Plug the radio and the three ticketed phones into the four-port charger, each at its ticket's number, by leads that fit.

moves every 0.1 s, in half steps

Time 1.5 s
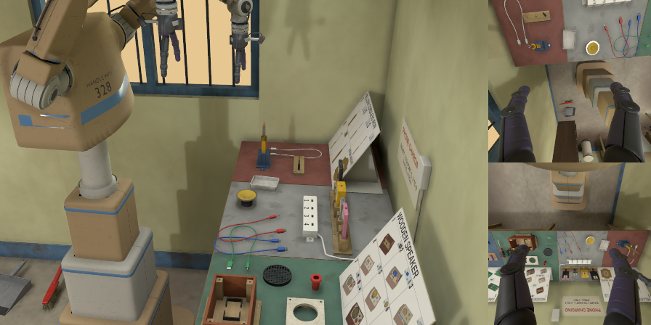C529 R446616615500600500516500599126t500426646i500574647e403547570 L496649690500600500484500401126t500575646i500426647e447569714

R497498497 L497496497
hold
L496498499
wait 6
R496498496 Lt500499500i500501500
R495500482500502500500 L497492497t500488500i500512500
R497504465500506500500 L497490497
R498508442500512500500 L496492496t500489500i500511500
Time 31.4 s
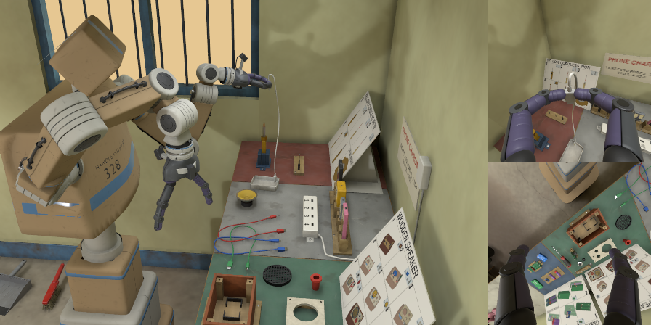C529 R464666497500600500573500569126t500426646i500574647e420596464 L523656685592526531532500405011t500514629i500487630e445703656

hold
hold
hold
hold
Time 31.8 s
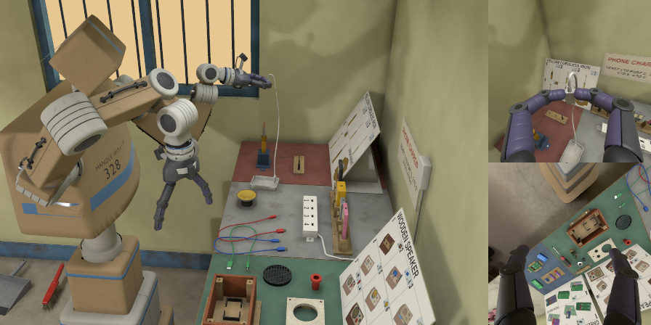C529 R464666497500600500573500569126t500426646i500574647e420596464 L523656685592526531532500405011t500514629i500487630e445703656

L503496481
L511496458500502500500
L515500438500506500500i500512493
L519508423500508500500t500492496i500514492
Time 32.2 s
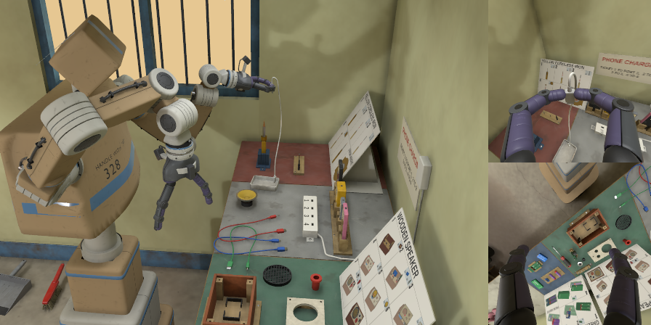C529 R464666497500600500573500569126t500426646i500574647e420596464 L526657675592526529530500405011t500514630i500487630e443702664

L518530414500510500500t500491495i500516490
L511558419500514500500t500489494i500518489
L497586444499516501500t500488493i500520487
R496498499 L483604468499518501500t500486492i500522485e419590408
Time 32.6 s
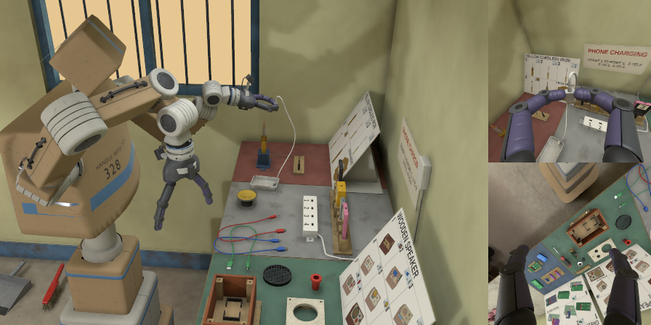C529 R464666497500600500573500569126t500426646i500574647e420596464 L528671662594527520521501402010t500514629i500487630e434702674

L473614479500518500500t500488493i500520487e400606351
L468614476500516500500t500490494i500517489e394572388
L467610471500516500500t500489493i500519487e397536456
L473610465500516500500t500492496i500514492
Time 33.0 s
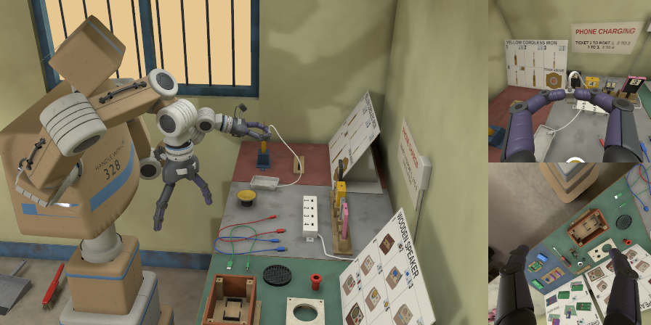C529 R463666496500600500573500569126t500426646i500574647e420596464 L522693657596528510510501401010t500514629i500487630e413718652

L495606458500516500500t500495497i500510494
L519598452500516500500
L544590451500516500500t500494497i500512494
L564580450499516499500t500492496i500514492
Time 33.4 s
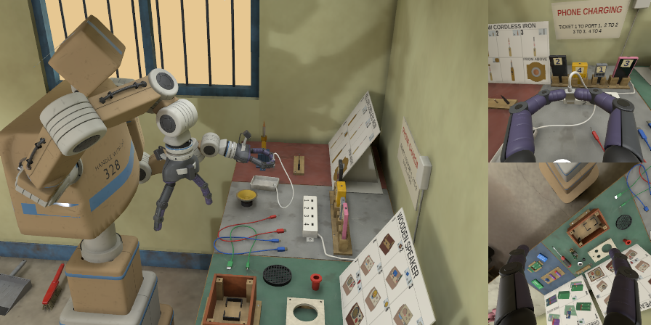C529 R463666496500600500573500569126t500426646i500574647e420596464 L528717645596528498497500400011t500515630i500487630e405720647

L578570452499514499500t500490495i500516491
L584562457500512500500t500489494i500518489
L586562462500508500500t500487493i500520487
L585564466500506500500t500486492i500522485
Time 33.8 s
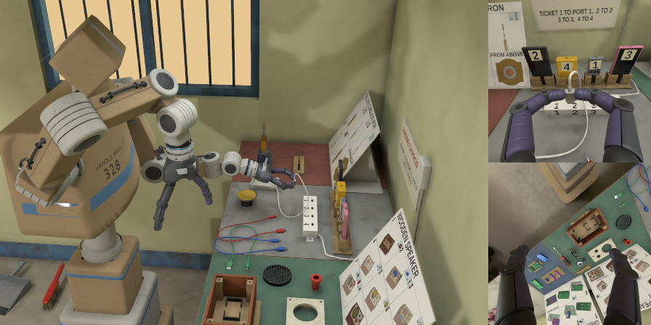C529 R464666497500600500573500569126t500426646i500574647e420596464 L546733636596527490490500401010t500514630i500487630e420718644

L574562472
L561558480
L543546488
L529532494
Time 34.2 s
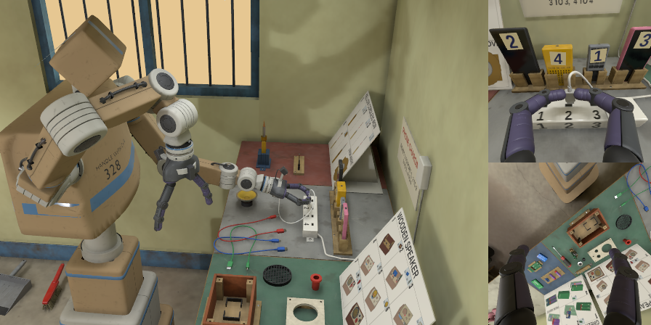C529 R464667496500600500573500569126t500426646i500574647e420596464 L558744632596527489489500401010t500514630i500487630e435712641

L517518499
L509508502
L504502501t500488493i500520487
Lt500492495i500515491
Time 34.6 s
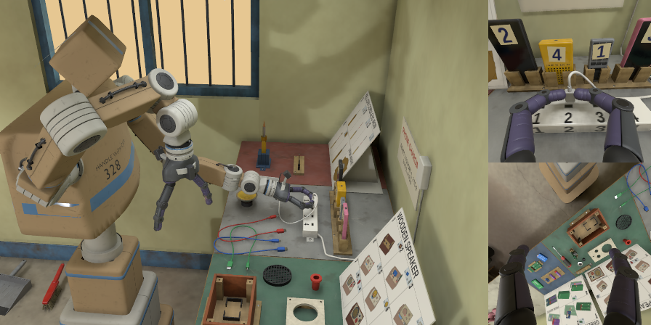C529 R463666496500600500573500569126t500426646i500574647e420596464 L560748632596527489489500401010t500514630i500487630e440709641

Lt500495497i500510494
hold
Lt500494497
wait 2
L496498504
L495500509
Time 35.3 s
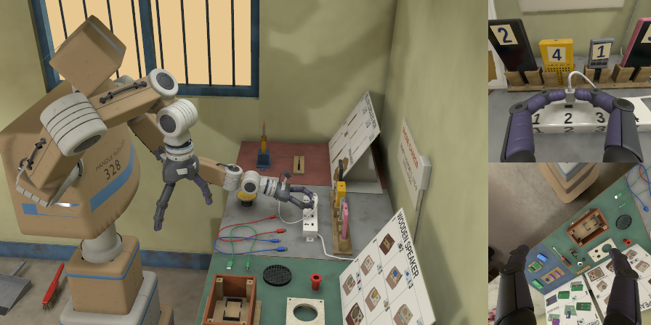C529 R464666496500600500573500569126t500426646i500574647e420596464 L560748632596527489489500401011t500515630i500487630e440709641

hold
L496498502
L497500500
L497502500
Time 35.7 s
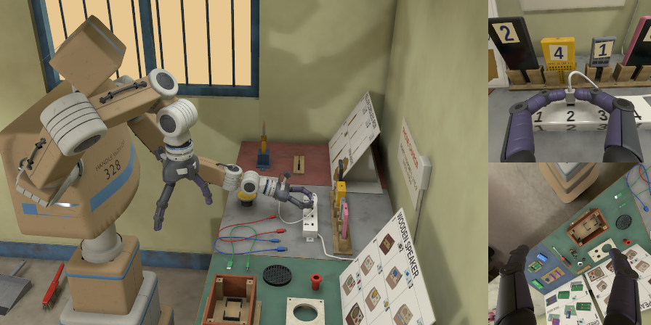C529 R463666496500600500573500569126t500426646i500574647e420596464 L560749633596527489489500401011t500515630i500487630e440709641

L497504500
L497506500
L497506500
L497508500
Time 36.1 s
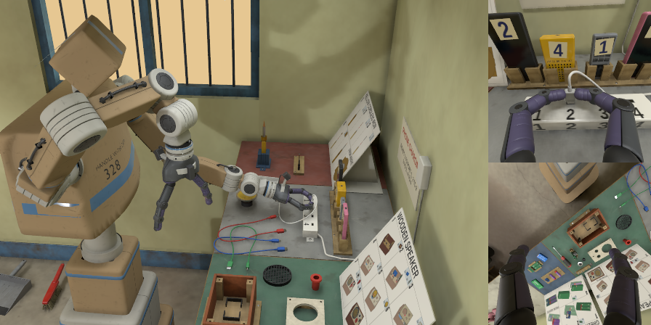C529 R463666496500600500573500569126t500426646i500574647e420596464 L560750633596527489489500401011t500515629i500487630e441708641

L497510500t500492496i500512493
L497514500t500491495i500514491
L497516500t500490494i500517490
L497518500t500488494i500519489
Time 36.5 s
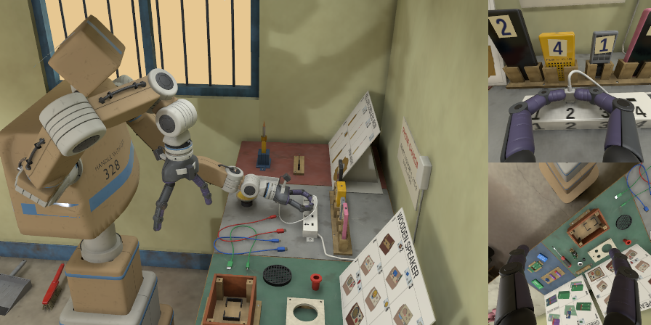C529 R463666496500600500573500569126t500426646i500574647e420596464 L561751633596526489489500401011t500514629i500487629e443707641

L496516502t500487493i500521487
Lt500486492i500522486
hold
hold
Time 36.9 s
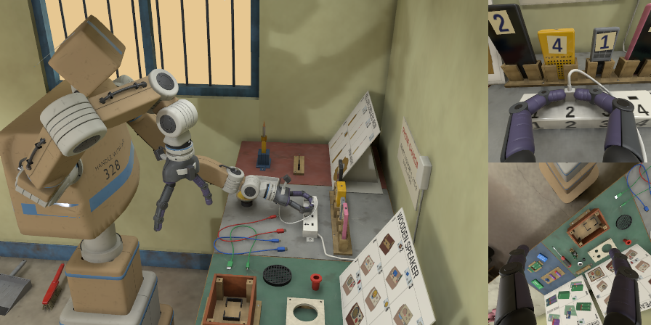C529 R464667496500600500573500569126t500426646i500574647e420596464 L561753633596527489489500401010t500514629i500487630e444706641

L496502502t500493497i500512494
L497498500t500501500i500501500
Lt500502500i500498500
L497498500t500504500i500496500
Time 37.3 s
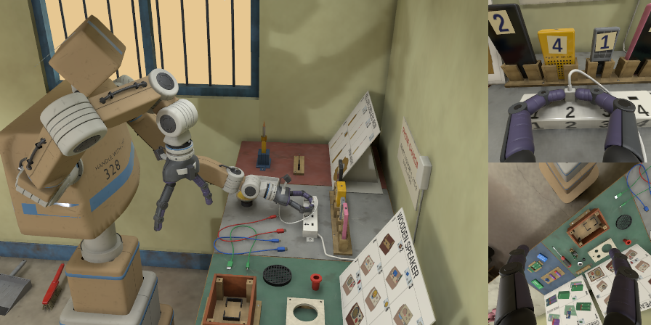C529 R464667496500600500573500569126t500426646i500574647e420596464 L561753633596527489489500401014t500516629i500486630e443706641

L490494499t500503500
L480484501
L466470505501500501500i500498500
L456458507502502507500
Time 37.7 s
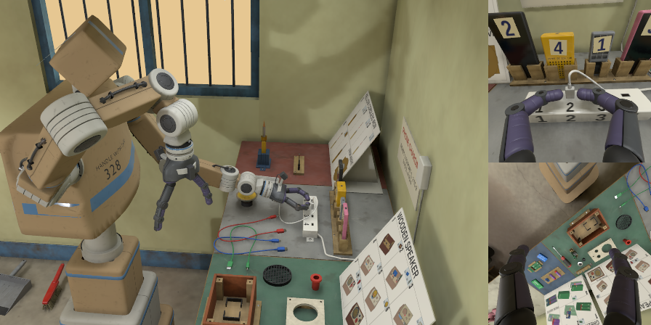C529 R463666496500600500573500569126t500426646i500574647e420596464 L556749633595529489489500401019t500519629i500483630e436711641

L448440507501502520500i500499501e443528516
L442426510503500532500t500500501e457518518
L442430523505500539500
L440440543505500548500
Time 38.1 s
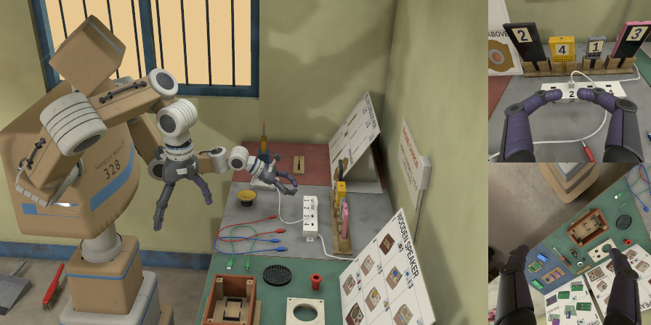C529 R463666496500600500573500569126t500426646i500574647e420596464 L543736637585552490488500401020t500519630i500482631e426715645

L435466563507500552500
L434488573508500551500
L439500571507500544500
L446506559503502535500
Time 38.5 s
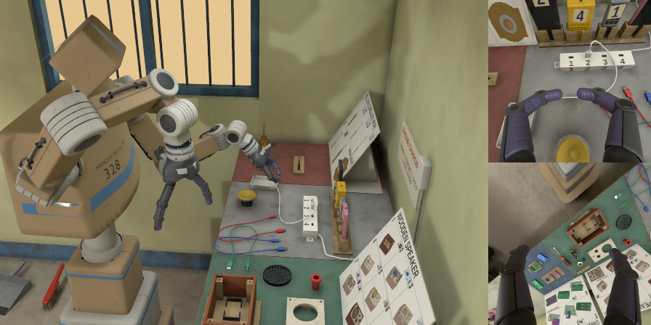C529 R464666497500600500573500569126t500426646i500574647e420596464 L529734651564576493489501401020t500519630i500482631e433713641

L460506539501502523500
L472504526501500514500
L484500515500500508500
hold
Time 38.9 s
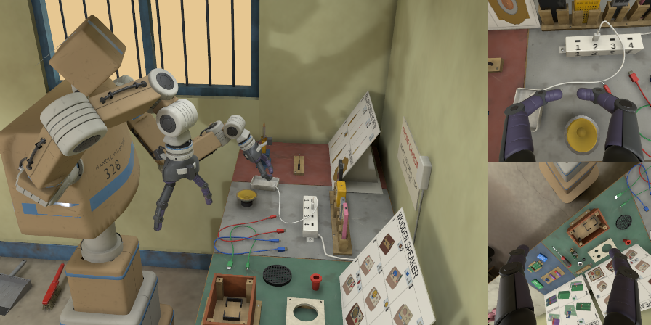C529 R463666497500600500573500569126t500426646i500574647e420596464 L524736656557582493488500401020t500519630i500482631e438710635

hold
R497496500
R497488500e503490503 L500486500e496494499
R497472500e503474503 L500468500e490480491
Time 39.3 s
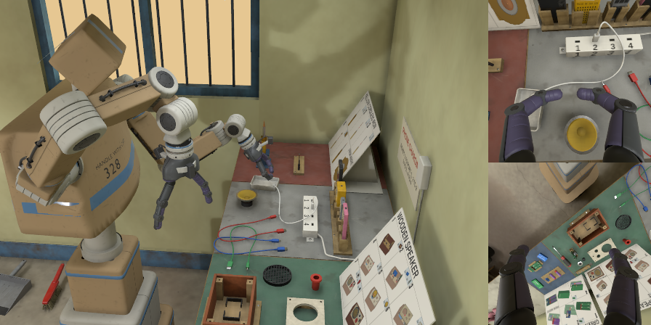C529 R464665497500600500573500569126t500426646i500574647e420595464 L525734656557582493488500401020t500519630i500482631e438709635

R497456500e504460504 L497454500e488466489
R497448500e503454506 L494446500e490460493
R497448500e503456506 L496448502e491462498
R497454500e503458506 L499454501e492464503
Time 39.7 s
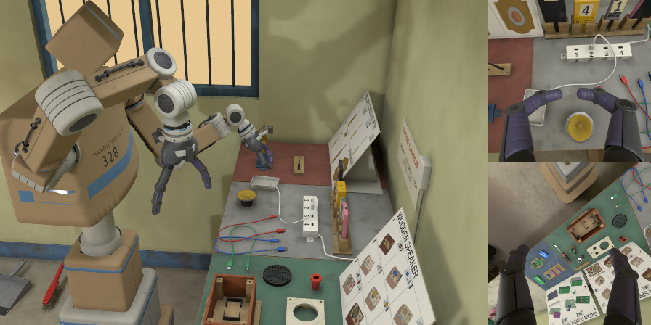C529 R463654496500600500573500568126t500426646i500574647e419586465 L524724656557582492488499401020t500519630i500482631e436701631

R499466501e506464500 L499466499e490464505
Re507482498 L497484500e490480505
hold
hold
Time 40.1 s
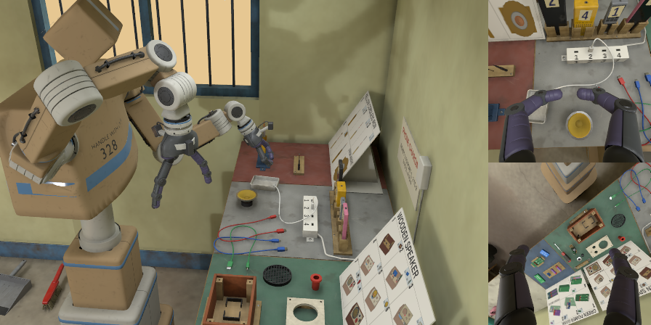C529 R464652496500600500573500569126t500426646i500574647e420581464 L524721656557582493488500401020t500519630i500482631e434696631

hold
hold
B500500499
B502501489
B505503473
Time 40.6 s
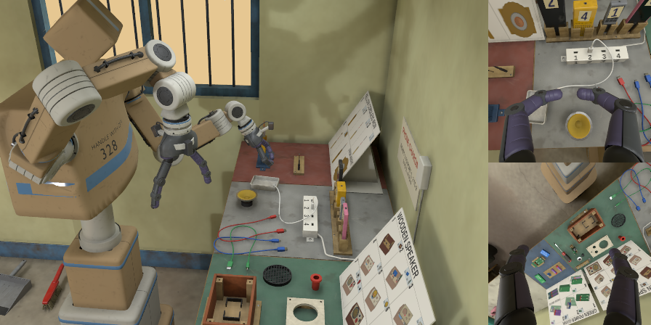C529 R463651496500600500574500568126t500426646i500574647e419581464 L526721654557582492487500401020t500519630i500482631e435696631

B509505456
B511507444
B512507441
B511507444
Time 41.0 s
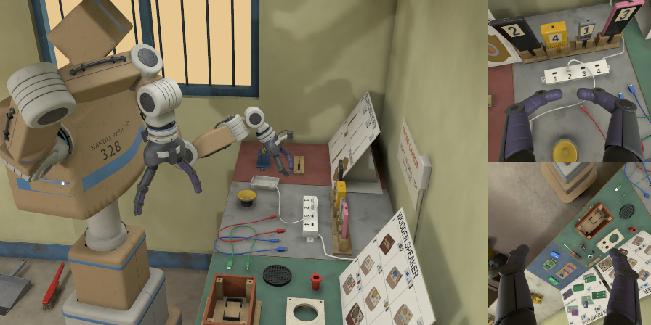C529 R457652488500600500582500557126t500426646i500574647e407581462 L540721637555582485474500403020t500519630i500482631e449696625

B509506455
R493496502 B505503472
hold
hold
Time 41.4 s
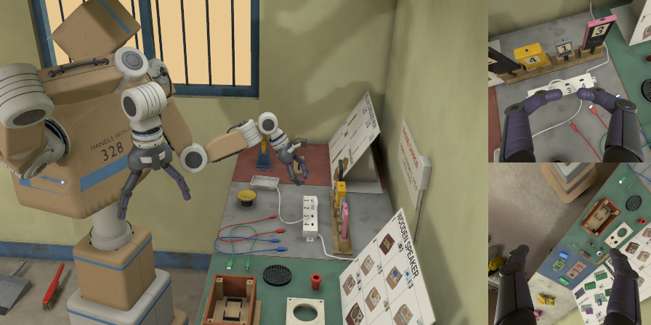C529 R450651482500600500588500548126t500426646i500574647e399581462 L549721621553582479463500407020t500519630i500482631e456696620

hold
hold
L492504517506504503500
L485510535512510505500
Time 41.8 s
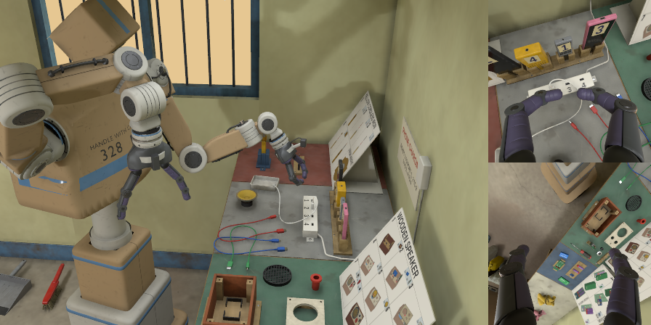C529 R450651482500600500588500548126t500426646i500574647e399581462 L549721622552583480462501407020t500519630i500482631e456696621

L480514549517516508500
L476518556525520511500
L476520562532526515500
L476520562534532519500
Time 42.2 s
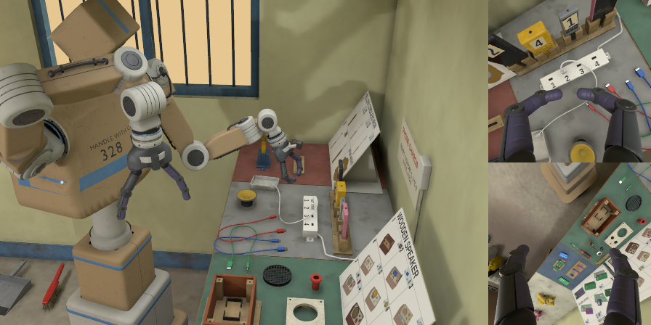C529 R450651482500600500588500548126t500426646i500574647e399581462 L544725632544589486451511414020t500519630i500482631e457697627

L476522559532534521500
L478522558531534522500
L477522555528536523500
L479522554527536524500
